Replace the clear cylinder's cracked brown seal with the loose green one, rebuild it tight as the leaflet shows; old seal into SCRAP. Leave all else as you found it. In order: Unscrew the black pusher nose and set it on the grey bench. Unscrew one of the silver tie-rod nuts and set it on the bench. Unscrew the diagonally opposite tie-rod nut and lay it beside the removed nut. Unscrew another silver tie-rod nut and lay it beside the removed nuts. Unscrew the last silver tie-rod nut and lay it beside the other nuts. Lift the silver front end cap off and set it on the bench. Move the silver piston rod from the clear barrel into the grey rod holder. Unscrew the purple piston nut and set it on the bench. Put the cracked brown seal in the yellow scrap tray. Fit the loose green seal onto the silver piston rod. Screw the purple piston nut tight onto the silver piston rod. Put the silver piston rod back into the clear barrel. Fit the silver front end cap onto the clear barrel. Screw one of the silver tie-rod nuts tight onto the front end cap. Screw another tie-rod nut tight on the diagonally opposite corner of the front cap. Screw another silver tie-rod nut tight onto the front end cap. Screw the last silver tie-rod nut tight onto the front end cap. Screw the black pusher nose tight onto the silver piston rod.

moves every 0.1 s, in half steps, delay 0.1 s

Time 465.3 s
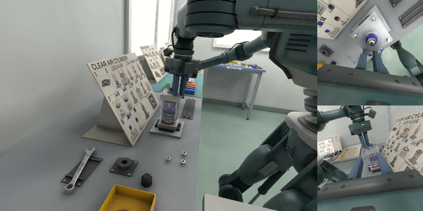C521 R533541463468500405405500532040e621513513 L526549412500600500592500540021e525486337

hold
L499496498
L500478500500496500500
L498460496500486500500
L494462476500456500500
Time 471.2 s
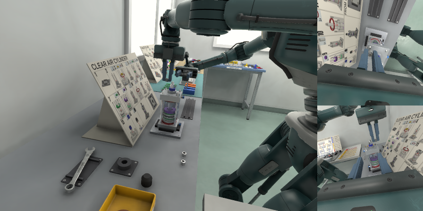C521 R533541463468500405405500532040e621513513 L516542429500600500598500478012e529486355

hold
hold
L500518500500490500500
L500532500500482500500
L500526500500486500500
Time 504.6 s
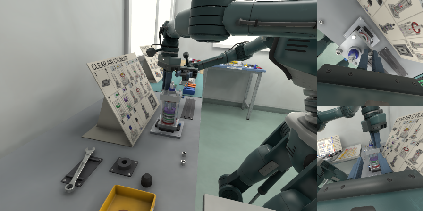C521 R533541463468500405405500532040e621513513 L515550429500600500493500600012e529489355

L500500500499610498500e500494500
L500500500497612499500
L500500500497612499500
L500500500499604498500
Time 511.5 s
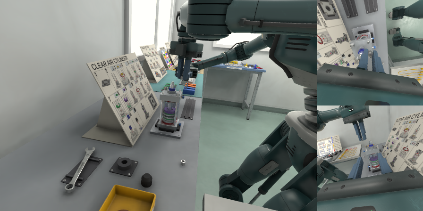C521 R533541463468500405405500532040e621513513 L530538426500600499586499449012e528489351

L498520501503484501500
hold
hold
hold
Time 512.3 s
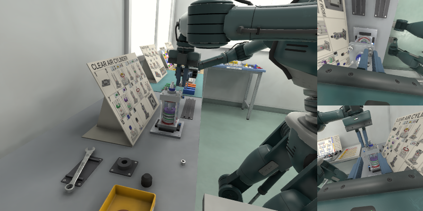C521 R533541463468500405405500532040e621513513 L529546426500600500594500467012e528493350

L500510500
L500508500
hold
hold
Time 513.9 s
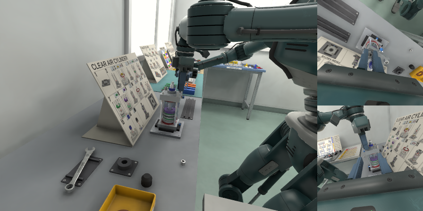C521 R533541463468500405405500532040e621513513 L529548426500600500487500401012e528492350

L502504499497610499500
L502504499496610497500
L499504498496610497500
L499504498497610499500e500496500
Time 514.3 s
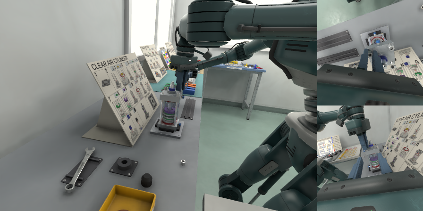C521 R533541463468500405405500532040e621513513 L529548426500600500412500452012e528491350

L499504498497610499500
L499504498497610499500
L499504498497610499500
L499504498497610499500e500494504
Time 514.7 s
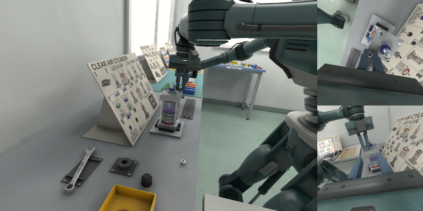C521 R533541463468500405405500532040e621513513 L529548426500600500403500522012e528491350

L499504498496610500500
L499504498498610501500
L499504498498610501500
L500504500497610499500e501494506
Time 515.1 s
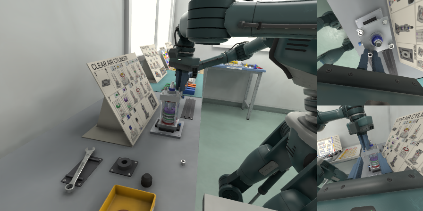C521 R533541463468500405405500532040e621513513 L529548426500600500461500592012e528490350

L498504501497610499500
L498504501497610499500
L498502501497610499500
L500502500497610499500
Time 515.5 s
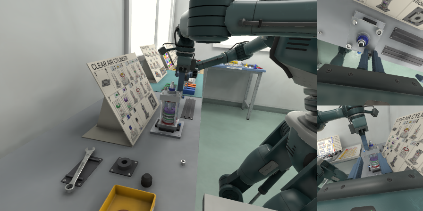C521 R533541463468500405405500532040e621513513 L529548426500600500541500591012e528489350

L500502500497610499500e500492500
L500502500497610499500
L500502500497610499500
L500502500497602499510
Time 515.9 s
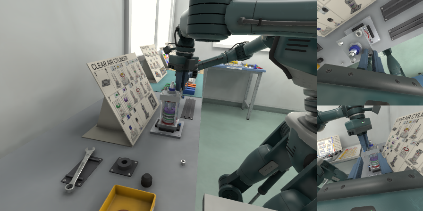C521 R533541463468500405405500532040e621513513 L529548426500600500592500540012e528489351

L500502500498562501509
L501502502500520500500
hold
L500500500500492500500
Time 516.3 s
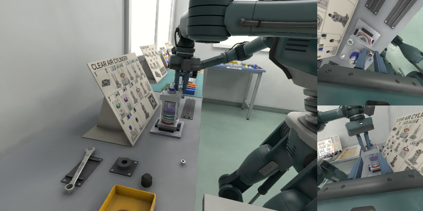C521 R533541463468500405405500532040e621513513 L529549426500600500599500514021e528489351

L498498501500452500500e500492500
L500498500500408500500
L500500500501390502500
L500500500503386501500
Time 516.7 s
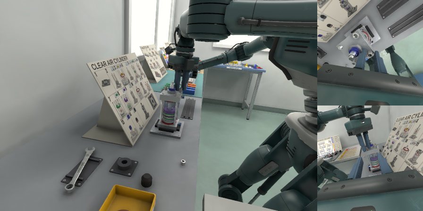C521 R533541463468500405405500532040e621513513 L529549426500600499576501565021e528489351

L500500500503386501500e500502500
L499500498501386502500
L500500500501386502500e500496500
L502502499502386499500
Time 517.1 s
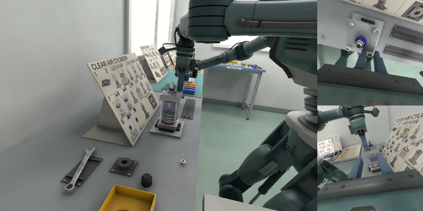C521 R533541463468500405405500532040e621513513 L529549426500600500499500600021e528489351

L500500500501386502500
L500498500501386502500
L500500500503386501500e500502500
L500500500502386499500
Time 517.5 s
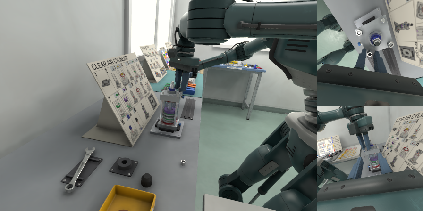C521 R533541463468500405405500532040e621513513 L529548426500600500416500555021e528490350

L500500500500386500500e501502502
L500500500501386502500
L500500500501386502500e500500500
L501500497503386501500
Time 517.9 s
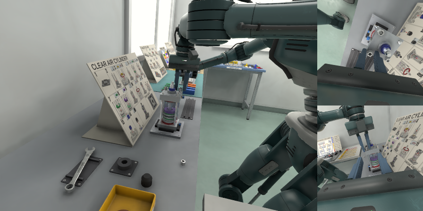C521 R533541463468500405405500532040e621513513 L529549426500600499402500482021e528491351

L500500500503386501500
L500500500500386500500e501504502
L500500500500386500500
L500500500501384502500e500498500
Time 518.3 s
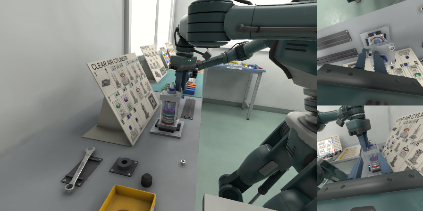C521 R533541463468500405405500532040e621513513 L529548426500600499451499413021e528492351

L500500500503386501500
L500500500503386501500
L500500500501386502500
L502500499501394502479e500502500
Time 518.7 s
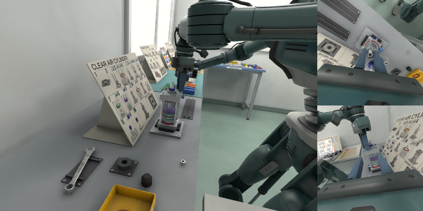C521 R533541463468500405405500532040e621513513 L529548426500600499544499410021e528493351

L500500500501434502500
hold
L500500500500496500500
L500500500500508500500
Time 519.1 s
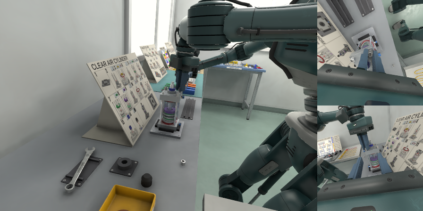C521 R533541463468500405405500532040e621513513 L529548426500600499561500420012e528493351

L500500500499550498500
L500500500499592498500
L500500500499610498500e499492498
L500500500499614498500
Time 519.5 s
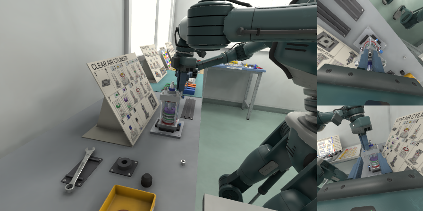C521 R533541463468500405405500532040e621513513 L529548426500600500497500400012e528492350

L500500500497614499500
L500500500497614499500
L500500500497614499500e500494504
L500500500497616499500
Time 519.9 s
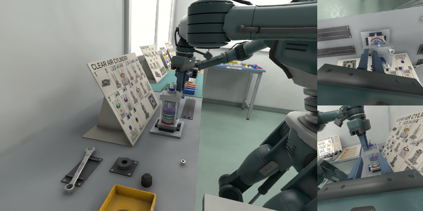C521 R533541463468500405405500532040e621513513 L529548426500600501421500439012e528491350

L500500500497614499500
L500500500497614499500e500490504
L500500500497614499500
L500500500497614499500
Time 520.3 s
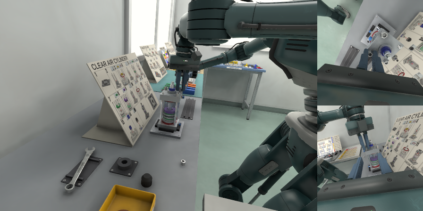C521 R533541463468500405405500532040e621513513 L529549426501600500402500521012e528490350

L500500500498614501500
L500500500498614501500
L500500500497614499500e501494502
L500500500497614499500
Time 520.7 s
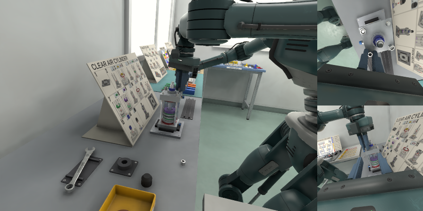C521 R533541463468500405405500532040e621513513 L529549426500600500444500583012e528490350

L500500500498614501500
L500500500498614501500
L500500500497614499500e500494500
L500500500497614499500
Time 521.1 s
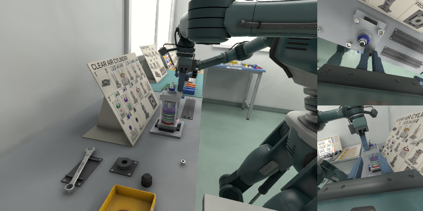C521 R533541463468500405405500532040e621513513 L529549426500600500527500596012e528489350

L500500500497614499500
L500500500497614499500e500492500
L500500500497614499500
L500500500497606499500
